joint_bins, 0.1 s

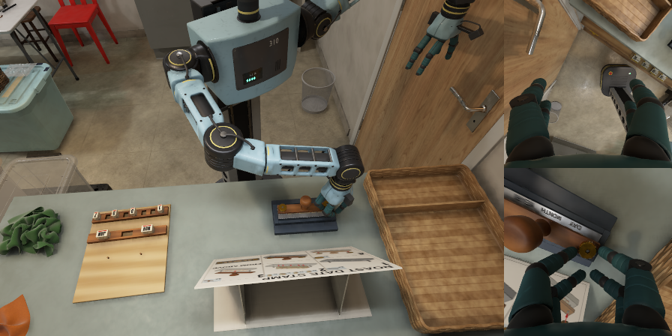R joints 80 12 -93 70 -97 82 153, 524 -27 78, 0 -1 -100, 8 100 -1, 28, tips 19 -22 131, 19 22 131, -19 10 127, -19 -11 127. L joints -5 115 19 101 117 -98 108, 402 412 347, 0 0 -100, 0 -100 0, 112, tips 19 66 131, 19 -66 131, -19 -66 131, -19 66 131. Torso joints 726. Base. Camera 775 -439 863, -53 30 -80, 55 84 -5

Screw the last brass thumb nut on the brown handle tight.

129 126 127 128 129 128 89 69 128 128 128 128 127 128 128 131 129 128 125 129 128 128 128 128 128 128 128 255 128 128 128 128 128 128 128 128 128 128 128 128 128 128 128 128
